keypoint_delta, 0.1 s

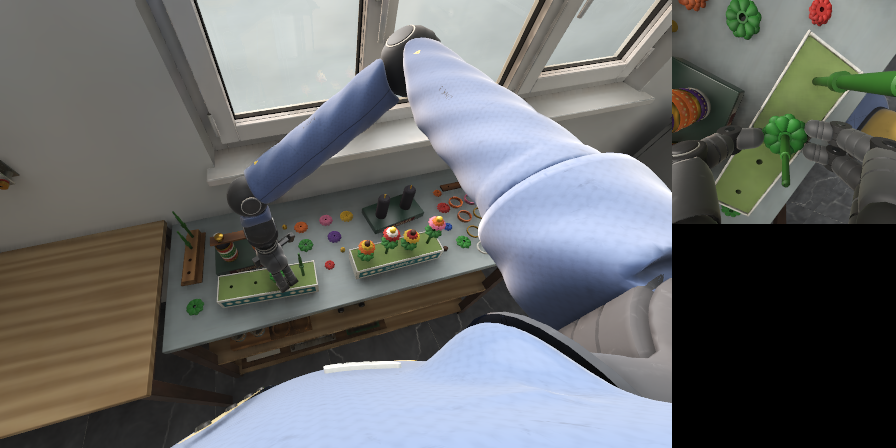R -186 823 375, -1 100 0, 64 0 -77, 46, tips 0 -35 159, 15 33 160, -15 34 160. Base. Head -15 55. Camera 1652, 0 82 57, 100 0 0

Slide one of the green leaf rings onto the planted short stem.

R500500500503500497497500504t500501499i500499500m500498500 E501500
